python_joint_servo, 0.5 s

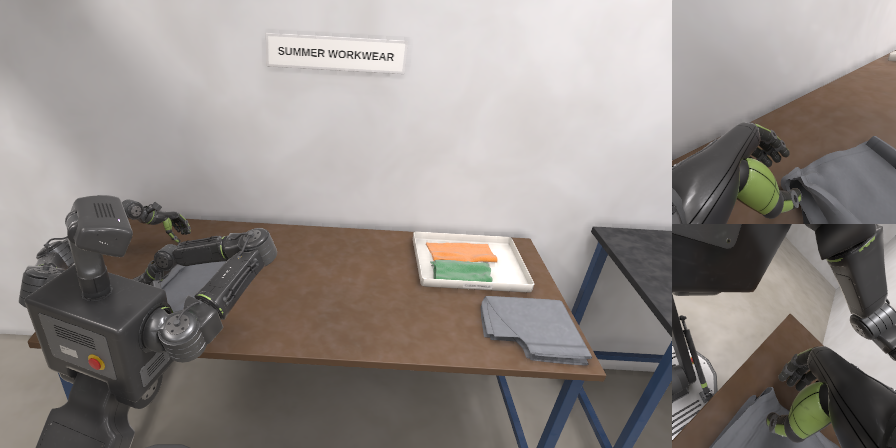R joints 105 10 -105 116 110 -36 -21, 248 114 90, 1 2 -100, -44 90 1, 45, tips 15 17 124, 21 76 125, 4 77 125, -12 77 122, -28 79 110. L joints 62 44 -49 72 77 -52 23, 658 253 92, 9 -49 -87, -100 0 -10, 45, tips 15 -17 124, 21 -76 125, 4 -77 125, -13 -77 122, -28 -79 109. Torso joints 336. Base. Camera -654 -829 1154, 81 28 -52, 35 -93 5
right.servo_j([1.831, 0.178, -1.837, 2.032, 1.920, -0.628, -0.360])
right.gripper.move(0.045)
right.move_thumb(0.015, 0.017, 0.124)
right.move_index(0.021, 0.076, 0.125)
right.move_middle(0.004, 0.077, 0.125)
right.move_ring(-0.012, 0.077, 0.122)
right.move_little(-0.028, 0.079, 0.110)
left.servo_j([1.080, 0.773, -0.858, 1.254, 1.339, -0.915, 0.408])
left.gripper.move(0.045)
left.move_thumb(0.015, -0.017, 0.124)
left.move_index(0.021, -0.076, 0.125)
left.move_middle(0.004, -0.077, 0.125)
left.move_ring(-0.013, -0.077, 0.122)
left.move_little(-0.028, -0.079, 0.109)
torso.move(0.336)
base.move(0.000, 0.000, 0.000)

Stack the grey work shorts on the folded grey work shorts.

right.servo_j([2.012, 0.367, -1.942, 2.199, 1.755, -0.479, 0.046])
right.gripper.move(0.055)
right.move_thumb(0.015, 0.012, 0.124)
right.move_index(0.021, 0.082, 0.125)
right.move_middle(0.004, 0.082, 0.125)
right.move_ring(-0.012, 0.083, 0.122)
right.move_little(-0.028, 0.085, 0.110)
left.servo_j([1.173, 0.804, -0.898, 1.318, 1.303, -1.069, 0.339])
left.gripper.move(0.055)
left.move_thumb(0.015, -0.013, 0.124)
left.move_index(0.021, -0.082, 0.125)
left.move_middle(0.004, -0.082, 0.125)
left.move_ring(-0.013, -0.082, 0.122)
left.move_little(-0.028, -0.084, 0.110)
